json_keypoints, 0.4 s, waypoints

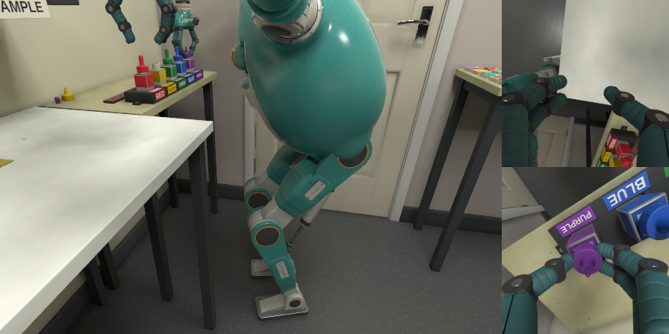R 346 -423 905, 0 0 -100, 71 70 0, 23, tips 0 -20 145, 12 19 146, -12 21 146. L 355 250 1015, 0 0 -100, 98 -17 0, 42, tips 0 30 146, 12 -29 147, -12 -29 146. Base. Camera 217 886 1056, -9 -88 -46, -100 10 1
{"right": {"points": [346.5, -422.2, 1025.2, 331.1, -437.8, 905.3, 361.5, -407.7, 905.1], "thumb": [0.0, -19.7, 144.7], "index": [11.5, 19.3, 145.9], "middle": [-11.5, 21.0, 146.2]}, "left": {"points": [355.8, 249.8, 1135.3, 385.9, 244.2, 1015.2, 324.5, 255.0, 1015.5], "thumb": [0.0, 30.3, 145.9], "index": [11.5, -28.8, 146.7], "middle": [-11.5, -29.4, 146.4]}, "base": [0.0, 0.0, 0.000]}

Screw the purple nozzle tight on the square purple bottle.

{"right": {"points": [347.6, -422.5, 1025.5, 336.6, -433.7, 905.6, 357.6, -413.5, 905.3], "thumb": [0.0, 12.9, 126.8], "index": [11.5, -5.4, 135.5], "middle": [-11.5, -7.0, 133.4]}, "left": {"points": [355.0, 249.5, 1135.8, 384.9, 243.9, 1015.7, 323.9, 254.7, 1015.9], "thumb": [0.0, 30.4, 145.9], "index": [11.5, -29.5, 146.7], "middle": [-11.5, -30.1, 147.3]}, "base": [-0.6, 0.1, 0.000]}
